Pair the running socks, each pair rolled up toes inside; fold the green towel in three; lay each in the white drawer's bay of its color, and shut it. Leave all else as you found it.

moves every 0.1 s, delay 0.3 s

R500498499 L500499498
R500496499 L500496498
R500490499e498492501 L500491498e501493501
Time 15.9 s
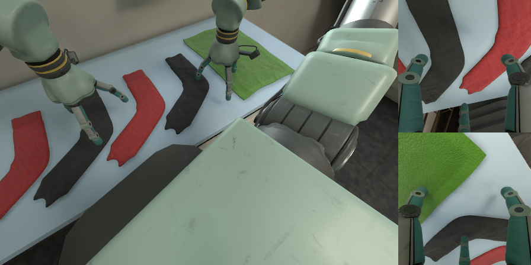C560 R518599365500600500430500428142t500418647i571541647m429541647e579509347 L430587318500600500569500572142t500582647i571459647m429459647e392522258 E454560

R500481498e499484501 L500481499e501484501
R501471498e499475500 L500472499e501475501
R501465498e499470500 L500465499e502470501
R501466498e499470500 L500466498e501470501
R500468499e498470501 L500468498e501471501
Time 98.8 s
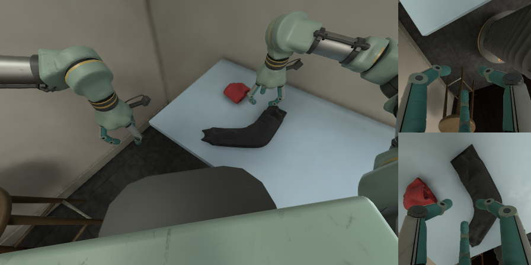C556 R557603360511599507476510403053t500465647i529517647m470517646e610548317 L442606322499600500586500448060t500538647i533481647m467481647e380531294 E492556

R469501485501527502500t500501500i499499500m501499500
R469501485500527503500t500504500i496498499m505497499
R469501485500526503500t500499500i501500500m499500500
R469501485500526503500t500501500i501501500
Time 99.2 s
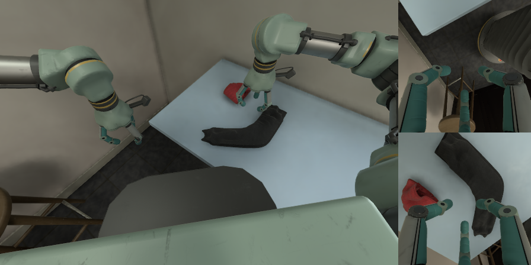C556 R548604356510599505450509414050t500466646i528516647m472517647e604545321 L442606322499600500586500448060t500538647i533481647m467481647e380531294 E492556

R469502485500526503500i501501500m499501500
R469503486501527503500
R469505486501527503500t500499500
R469506485500527503500t500503499i496497499m504497499
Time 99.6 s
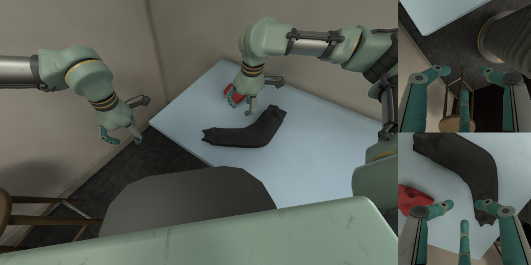C556 R538605352508600502428508431047t500468646i527515646m473515646e599542324 L442606322499600500586500448060t500538647i533481647m467481647e380531294 E492556

R470507485500527503500t500502500i499499500m501499500
R470508486500526503500t500504499i496497499m504497499
R471510486501526503500t500501501i500500501m500500501
R471511486500526503500t500502499i496498499m504498499
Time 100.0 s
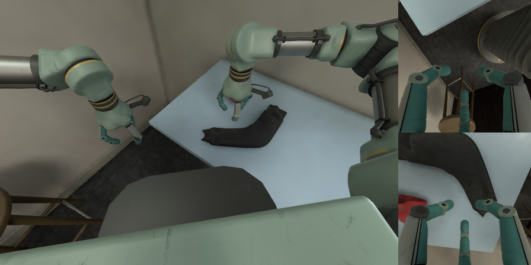C556 R529606348506600501411506454046t500468646i527515646m474516646e593540328 L442606322499600500586500448060t500538647i533481647m467481647e380531294 E492556

R471512486500526503500t500501501i500500501m499500501
R472513486500525503500t500502499i497498499m503498499
R473514487500522502500t500500501i501501501m499501501
R477512488501515502500
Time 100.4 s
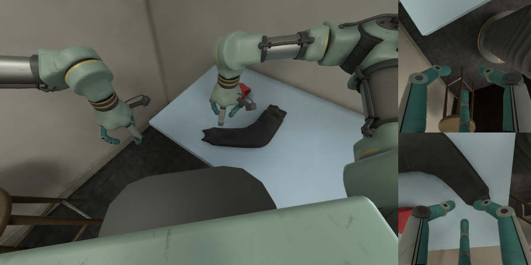C556 R520609344503600500402503480040t500471646i524514646m476514646e586540330 L442606322499600500586500448060t500538647i533481647m467481647e380531294 E492556

R481510490500509501500
hold
R494503496
hold
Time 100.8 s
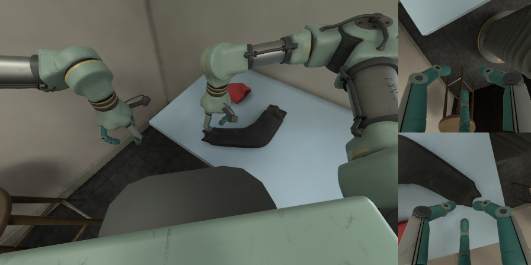C556 R511614340501600500400501504039t500472646i523513646m477513646e579540333 L442606322499600500586500448060t500538647i533481647m467481647e380531294 E492556

hold
hold
hold
hold
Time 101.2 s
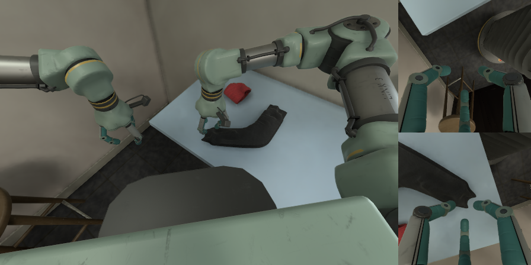C556 R508616339500600500400500507040t500472647i524514647m476514647e577541334 L442606322500600500586500448060t500538647i533481647m467481647e380531294 E492556

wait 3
R501504500
R500510500e499513501
R498519500e497521502
R497525500
R497530500
R498531500
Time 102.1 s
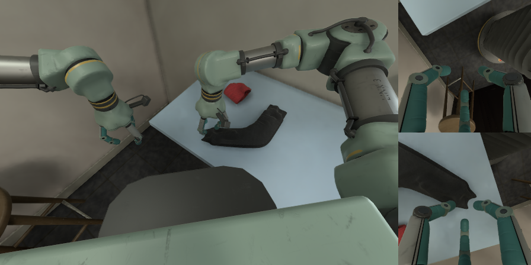C556 R508617339500600500400500507040t500472647i524514647m476514647e577542334 L442606322500600500586500448060t500538647i533481647m467481647e380531294 E492556

R499528500
R499522499t500504500i496498500m504498500
R499514499t500505500i496497500m504497500
R498506499t500509500i492495500m508495500
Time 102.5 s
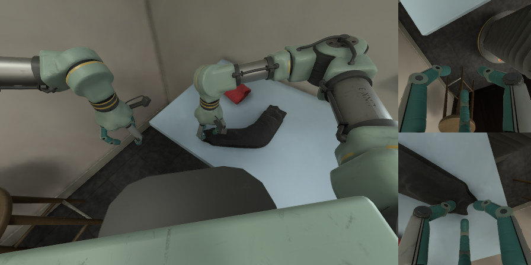C556 R507627339500600499400500507040t500472647i524514647m476514647e575550334 L442607322500600500586500448060t500538647i533481647m467481647e380531294 E492556

R498504499t500499500i490494500m511494500
R497504499t500497500i496498500m505497500
Ri495498500m505497499
Ri496498500m505497500
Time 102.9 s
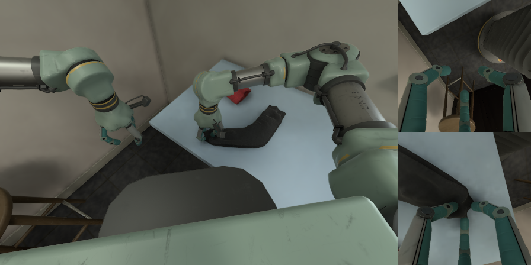C556 R507631340501600500400501507027t500478646i519511647m481511647e574554335 L442607322499600500586500448060t500538647i533481647m467481647e380532294 E492556

hold
R501503499t500498501i496498500m504498500
Ri496498501m505497500
Rm505497500
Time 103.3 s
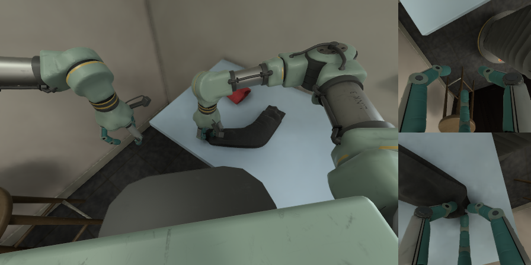C556 R506631340501600500400501507019t500475646i512507646m488507647e573554335 L442607322500600500586500448060t500538647i533481647m467481647e380532294 E492556

Ri496498500
Ri495498500m506497499
Rm506497499
Rt500502500i496499498m506498497
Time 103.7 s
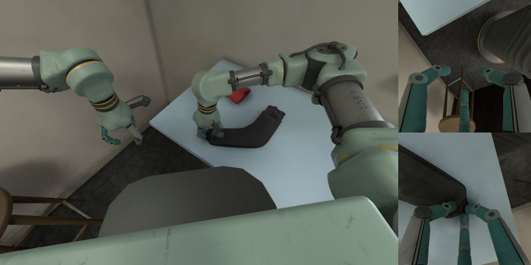C556 R506631340501600500400501507014t500474646i509504647m492504648e573554335 L442607322500600500586500448060t500538647i533481647m467481647e380532294 E492556

Rt500509497i487494492m514493491
Rt500515494i480490486m521489485
Rt500516493i477490484m523488483
R503501499500500501500t500511495m523490484
R508489498501500505500i478493487
R515475497501500510500t500508497
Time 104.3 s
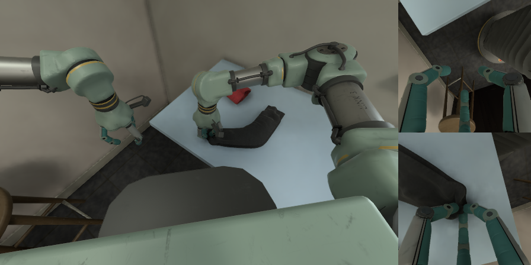C556 R506631340500600500400500507007t500481644i508499646m493500646e573554335 L442607322500600500586500448060t500538647i533481647m467481647e380532294 E492556

R523465497501500514500
R530462497501500516500
R536466496501500516500t500509496i480494487
R540472496501500517500
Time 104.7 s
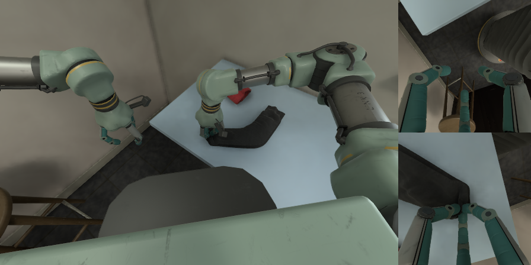C556 R508628339495600500400495507004t500482643i507498645m495499646e577554334 L442607322500600500586500448060t500538647i533481647m467481647e381531294 E492556

R543480496501500516500
R545487496501500517500m520490486
R546495496501500516500
R545502496501500517500
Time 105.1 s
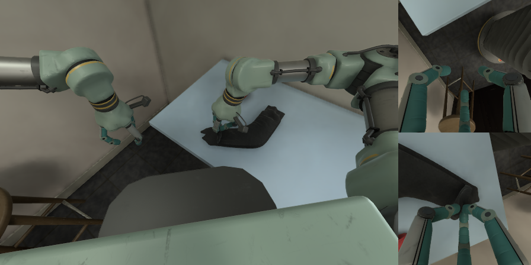C556 R517618339478598501403478507003t500482643i506498645m497500646e596552326 L442607322500600500586500448060t500538647i533481647m467481647e380531294 E492556

R542509496501500516500
R537516496501500517500
R532523497502500516500t500509496i479494486
R526527498502500516500
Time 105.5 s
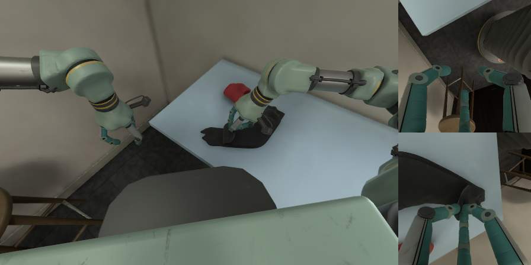C556 R530616338461592502408461507003t500482643i506498645m496500646e616555311 L442607322500600500586500448060t500538647i533481647m467481647e380532294 E492556

R517521499
hold
R503504499
hold
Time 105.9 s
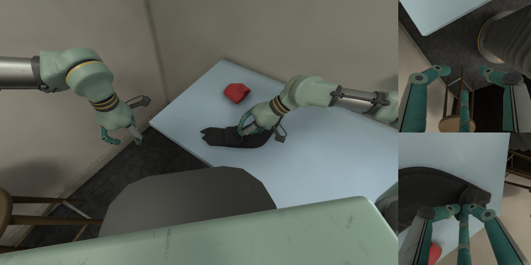C556 R540623337446584503416446506003t500482643i506498645m496500646e627560296 L442607322499600500586500448060t500538647i533481647m467481647e380532294 E492556

hold
hold
hold
hold
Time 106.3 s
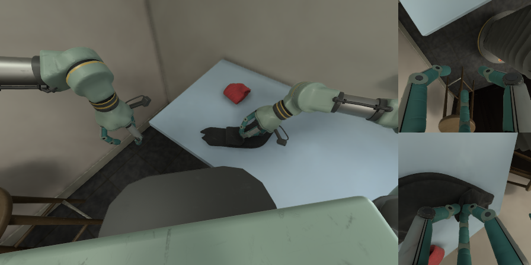C556 R541625337443582504418443506003t500482643i506498645m496500646e629562293 L442607322499600500586500448060t500538647i533481647m467481647e380532294 E492556

hold
R498498498
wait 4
R500499499t500508497i483494488m518492487
R502499499t500505500i493500495m506498494
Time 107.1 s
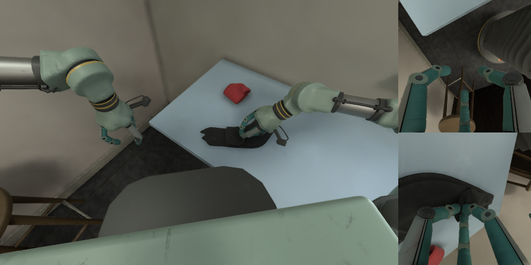C556 R541625337443582504418443506003t500482643i506498645m496500646e629562293 L442607322499600500586500448060t500538647i533481647m467481647e380532294 E492556

R503499499t500493503i512511501m486510500
R505499499t500482503i521516501m477515500
R507498499t500477502i527520501m471517501
R510498498t500485501i519514501m479512501
R513498498t500495500m489506501
R514499498i503502500
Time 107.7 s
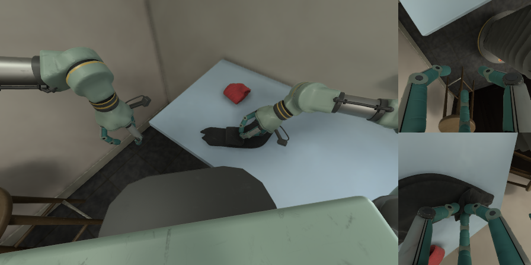C556 R542625337443582504418443506019t500476646i514505646m488507645e629561292 L442607322499600500586500448060t500538647i533481647m467481647e380532294 E492556

R511497498500497498500
R506493499500493494500
R501488499500489490500
R498485500500485486500
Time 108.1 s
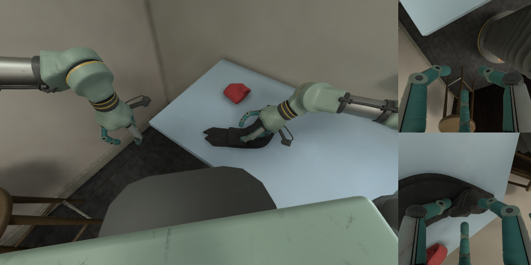C556 R545625337443582504418443506058t500463647i532519646m468519647e631561290 L442607322499600500586500448060t500538647i533481647m467481647e380532294 E492556

R497483500500483484500
R498482500500481483500
R498481500500481482500
R498481500500481482500
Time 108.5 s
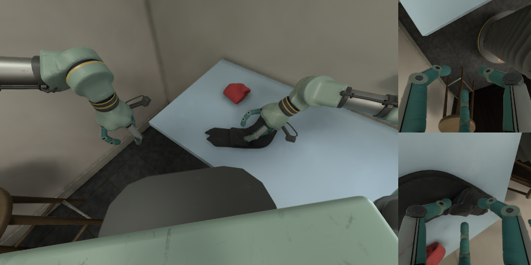C556 R547623337450586499414450499058t500463647i532518646m468519647e629559293 L442607322499600500586500448060t500538647i533481647m467481647e380532294 E492556

R497481500500481482500
R496481500499481482500
R494482499499481482500
R492483499499481482500
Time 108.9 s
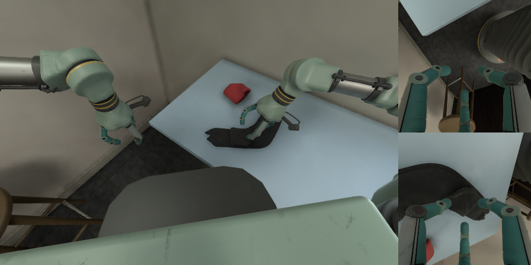C556 R547618337467594491408466481058t500463647i532518646m468519647e624556302 L442607322499600500586500448060t500538647i533481647m467481647e380532294 E492556

R489486499500481482500
R487488500500481482500
R484492500500481482500
R483495500500481482500
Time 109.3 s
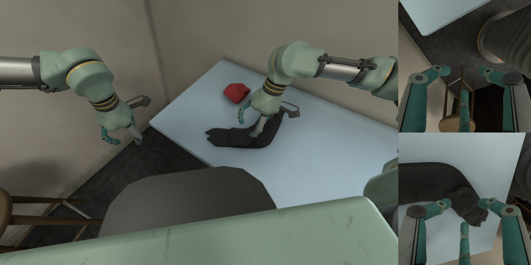C556 R546613337487598485409483463058t500463647i532518646m468519647e615551312 L442607322499600500586500448060t500538647i533481647m467481647e380532294 E492556

R481497500500481482500
R481499500500481482500
R481500500500481482500
R482500500500482482500
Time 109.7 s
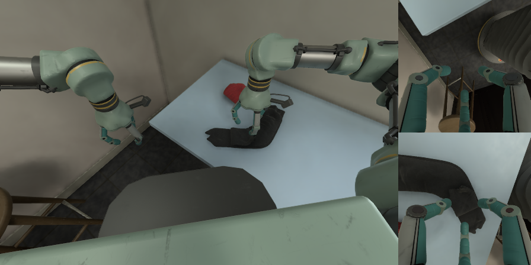C556 R543610337509598485416499445058t500463647i532518646m468519647e603545322 L442607322499600500586500448060t500538647i533481647m467481647e380531294 E492556

R482501499500482483500
R482501499500482483500
R485501499500484485500
R488500499500487488500
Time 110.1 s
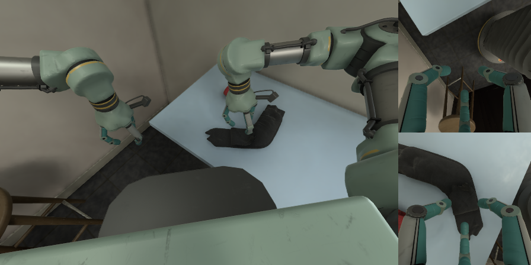C556 R538611337530595488430513430058t500463647i532518646m468519647e587540330 L442607322499600500586500448060t500538647i533481647m467481647e380531294 E492556

R493499499500491492500
hold
R499499499
hold
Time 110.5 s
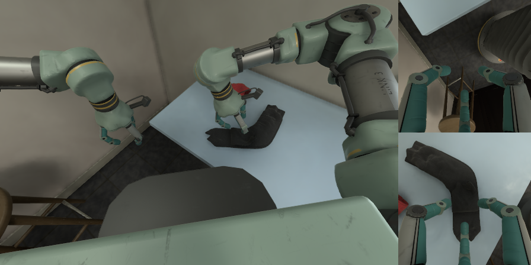C556 R533611337547588495446523419058t500463647i532518646m468519647e572537334 L442607322500600500586500448060t500538647i533481647m467481647e380531294 E492556

hold
hold
hold
hold
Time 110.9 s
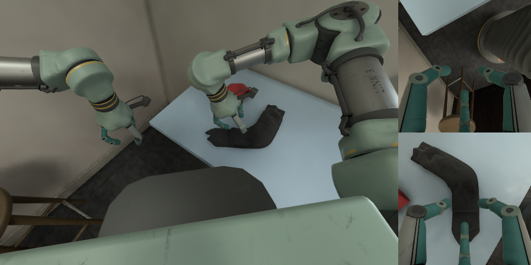C556 R532611338550586497451525417058t500463647i532518646m468519647e569536335 L442607322500600500586500448060t500538647i533481647m467481647e380531294 E492556

R502500499
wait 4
R498498499501504502500
R495498500502508504500t500501500m501499500
R492497500504514506500i499500500
R489497501506518508500i500500501
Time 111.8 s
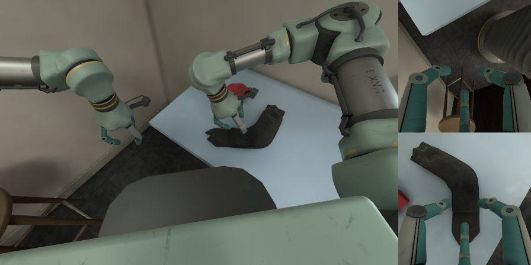C556 R533611338550586497451525417058t500463647i532518646m468519647e569537335 L442607322500600500586500448060t500538647i533481647m467481647e380531294 E492556

R488497501506521509500t500504499i495497499m505497498
R487497501507522510500t500502500i498499500m502499500
R487498501507523510500t500504499i495497499m505497499
R486498501507523510500t500501501i499499501m500500501
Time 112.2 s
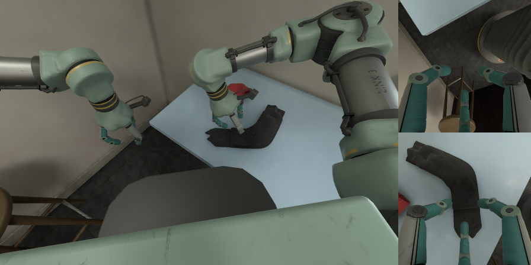C556 R530611338546589494441525423057t500464647i532518646m468518647e570536335 L442607322500600500586500448060t500538647i533481647m467481647e380531294 E492556

R486499500507523510500t500503499i496497499m504498499
R486500500507522511500t500501500i500500501m500500501e511508498
R486501500507522511500
R487501500507522511500t500499501i500501501
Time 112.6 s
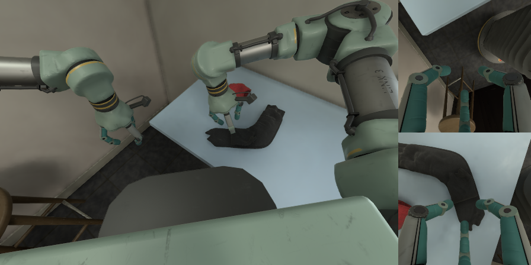C556 R526611338535593491422523441049t500467646i528516646m472516646e573536334 L442607322500600500586500448060t500538647i533481647m467481647e380531294 E492556

R487502500506522510500t500503500i495497499m505498499
R487503500507522510500t500502501i498499500m502499500
R488505500506523510500t500504499i495497498m506497498
R488506500507523510500t500501500i499500500m500499500
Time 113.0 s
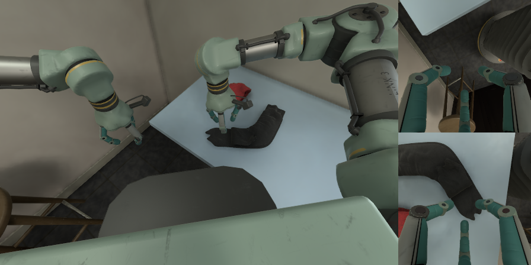C556 R521611339522597492409517463048t500468646i528516647m472516647e576537334 L442607322500600500586500448060t500538647i533481647m467481647e380531294 E492556

R489507500507523510500t500501500i500500501
R490508499507521510500t500499500i501500500m499500500
R492508499505516508500t500503499i496497499m505498499
R494506499503510505500t500501500i500499500m500501500
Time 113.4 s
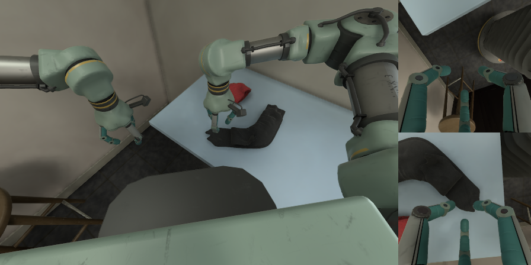C556 R517612339510599495401509486039t500471646i524514646m477514646e579539333 L442606322500600500586500448060t500538647i533481647m467481647e380531294 E492556

R496504500
Ri502501501m498501501
R499500499
hold
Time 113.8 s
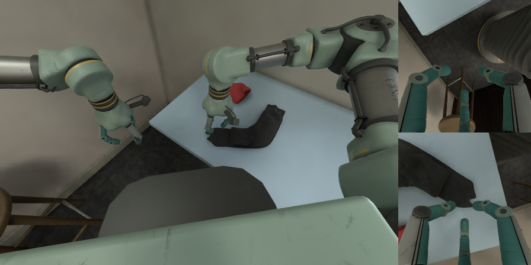C556 R514615339501600500400501506036t500473646i522513646m478513646e581541332 L442606322500600500586500448060t500538647i533481647m467481647e380531294 E492556

hold
R499504498500499500500
R498510498
R497519497500497500500
R496525496500497500500
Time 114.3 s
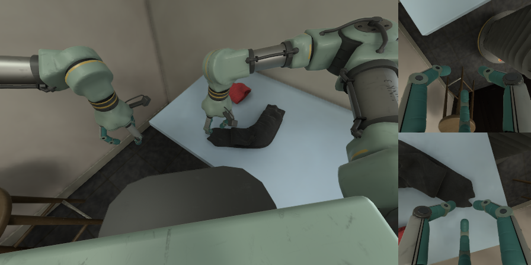C556 R513616340500600500400500507040t500472646i524513647m476514647e581542332 L442606322500600500586500448060t500538647i533481647m467481647e380531294 E492556

R496530496500496500500
R496531496500496500500
R498528497
R499522498t500504500i496498500m504498500
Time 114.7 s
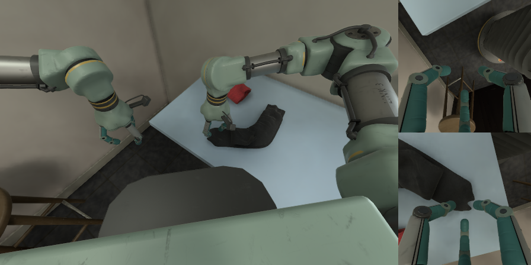C556 R512621339500600500400501505040t500472646i524513647m476514647e580545333 L442606322500600500586500448060t500538647i533481647m467481647e380531294 E492556

R499514499i495498500m504497500
R498507499t500508500i492496500m508496500
R498503499t500511500i489494500m510494500
R498503499t500511500i490494499m510494500
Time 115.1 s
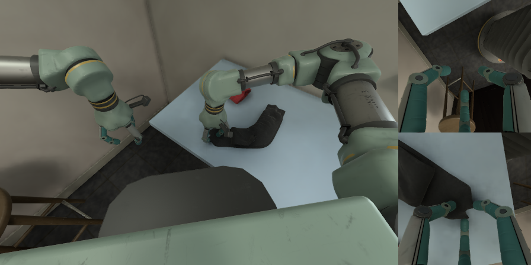C556 R511630338501600500400501502036t500474646i523513647m477513647e579552333 L442606322500600500586500448060t500538647i533481647m467481647e380531294 E492556

Rt500504500i495497499m504498500
Rt500504500i495497499m504498500
Rt500503501i496498500m504498500
hold
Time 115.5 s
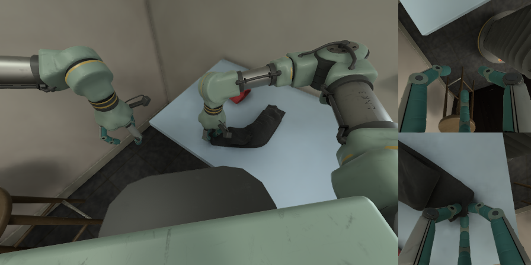C556 R510630339501600500400501502013t500486646i512507647m487507646e578553334 L442606322500600500586500448060t500538647i533481647m467481647e380531294 E492556

Rt500499501i495498500m504498500
R500503498t500498500i494497499m501500500
hold
Ri493497499m500501500
Ri497499499m502500500
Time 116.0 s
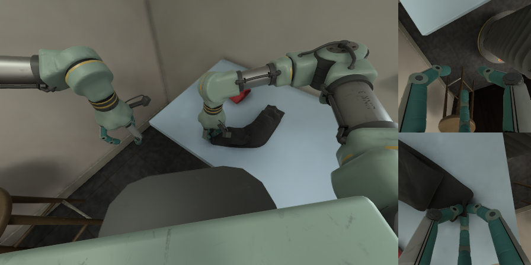C556 R510630339501600500400501502008t500488647i510505648m489506647e578553334 L442606322500600500586500448060t500538647i533481647m467481647e380531294 E492556

Rt500506497i490495494m509496495
Rt500512494i483491488m517492490
Rt500516492i478488484m522489486
R504495499500500503500
R509482499500500507500m519491487
R515470499501500512500e543497485
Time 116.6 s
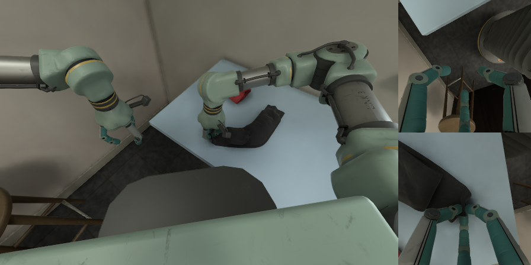C556 R510630339500600500400500502005t500488646i508504647m490504646e577553334 L442606322500600500586500448060t500538647i533481647m467481647e380531294 E492556

R522462499501500515500e554495479
R528463498501500517500
R532469498500500517500
R535476498500500517500
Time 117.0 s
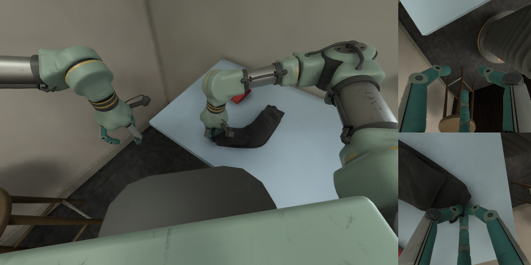C556 R512627338495600500400495502003t500489645i507504646m492503645e583552332 L442607322500600500586500448060t500538647i533481647m467481647e380531294 E492556

R537483499500500516500
R537491498500500516500
R537498498500500516500
R535506498500500517500
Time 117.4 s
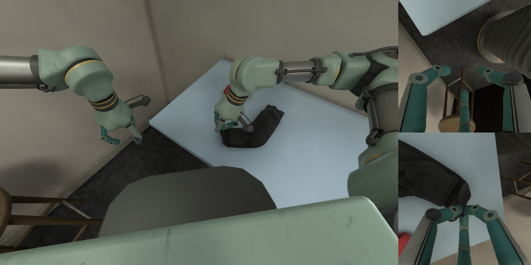C556 R520617338478597500403478502003t500489645i507504646m492503645e601552323 L442606322500600500586500448060t500538647i533481647m467481647e380531294 E492556

R533513498500500517500
R529520499500500517500
R524525499501500517500
R518524500501501514500
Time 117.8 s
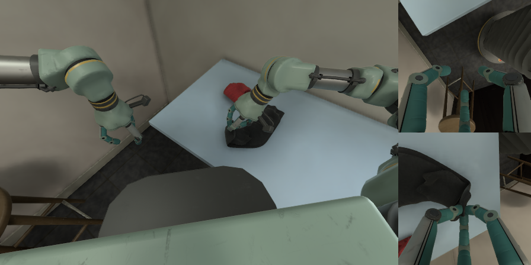C556 R530616338461592500408461502003t500489645i507504646m492503645e617556310 L442606322500600500586500448060t500538647i533481647m467481647e380531294 E492556

R511517499
hold
hold
hold
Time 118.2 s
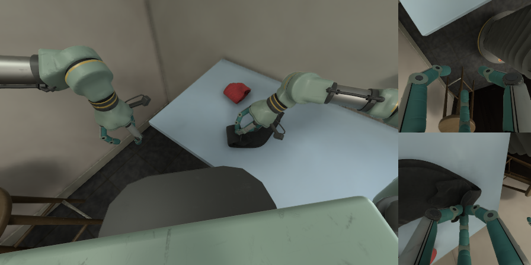C556 R538622338446584500416446502003t500489645i507504646m492503645e626561297 L442606322499600500586500448060t500538647i533481647m467481647e380531294 E492556

hold
hold
hold
hold
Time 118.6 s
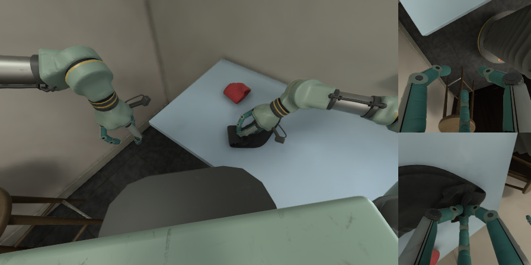C556 R539625338443582501418443502003t500489645i507504646m492503645e627562295 L442606322499600500586500448060t500538647i533481647m467481647e380531294 E492556

R499498499
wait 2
Rt500511494i483489487m516492489
R501499499t500505497i492494494m508497495
R502499499t500491501i509505499m492506500
R504499499t500479501i522512500m480513501
R507499499t500471501i529516500m473517501
R511499499t500479500i522512501m479512501
R514498498t500491500i510506500m490506500
R515498498500499499500i502501500m499501500
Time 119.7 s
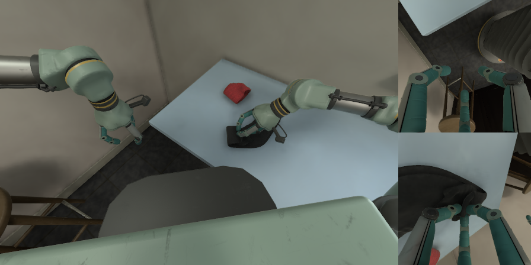C556 R539625338443582501418443502017t500481646i513508645m486508645e628562295 L442606322499600500586500448060t500538647i533481647m467481647e380531294 E492556

R511497499500497497500
R506494499500493494500t500498501i499499500
R501490500501489490500
R498487500501485486500
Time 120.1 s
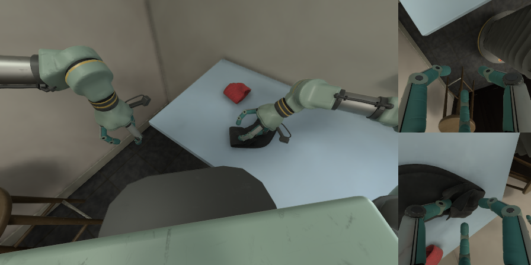C556 R543624338443582501418443502060t500463646i533519646m467519646e629561293 L442606322499600500586500448060t500538647i533481647m467481647e380531294 E492556

R497484500501483484500t500500501
R497483500501481483500t500501500
R498483500500481482500
R498483500501481482500
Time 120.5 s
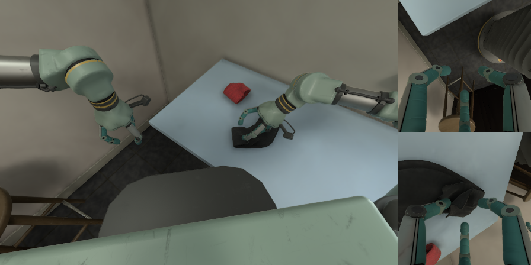C556 R545623338450586496414450494059t500462647i532518646m468519646e628560295 L442606322499600500586500448060t500538647i533481647m467481647e380531294 E492556

R498483499500481482500
R497483499501481482500
R496484499501481482500
R495484500501481482500
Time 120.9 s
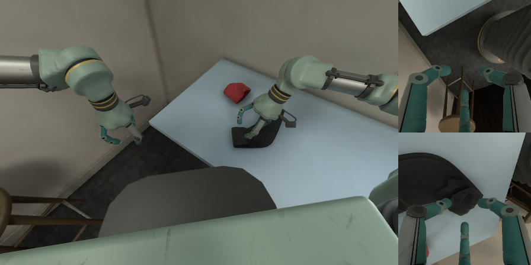C556 R545618338468594489409466476058t500463647i532518646m468519646e622556305 L442606322499600500586500448060t500538647i533481647m467481647e380531294 E492556

R493485499500481482500
R491486499500481482500
R489488499501481482500
R487491499501481482500i500501500m499500500
